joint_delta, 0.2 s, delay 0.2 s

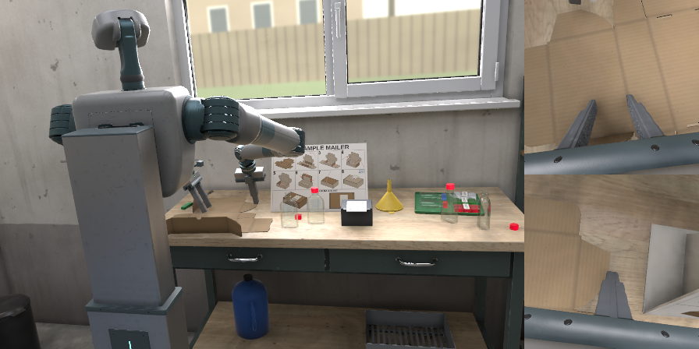R joints 68 23 -88 73 56 -70 56, 755 -152 34, 30 -5 -95, 0 -100 5, 0. L joints 65 22 -83 63 89 -62 -54, 709 73 18, 1 -39 -92, -100 -1 0, 57. Torso joints 880. Base. Camera -1142 -631 690, 94 22 -26, 21 -98 -8

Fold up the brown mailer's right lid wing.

R482523492527432552517501 L495497495492494502497501 B500500500
